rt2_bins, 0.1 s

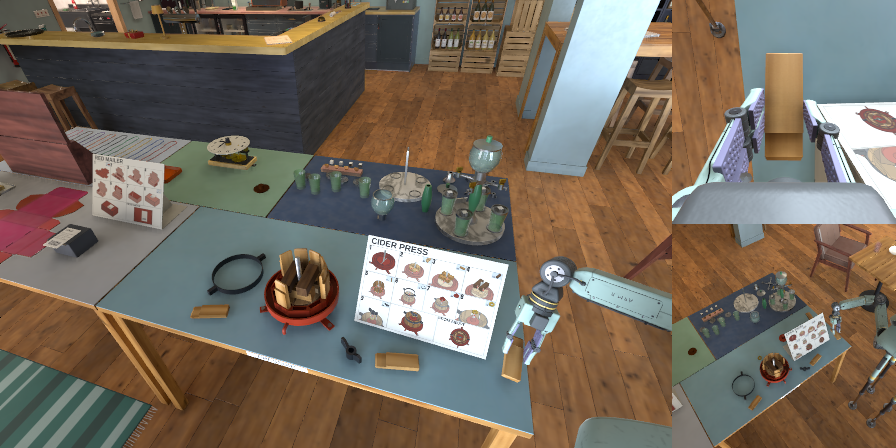R 593 117 78, -37 18 -91, 9 98 15, 41. Base. Camera -54 393 952, 74 25 -62, 29 -95 -4

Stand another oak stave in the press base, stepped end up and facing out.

0 118 142 134 129 118 132 187 128 128 128
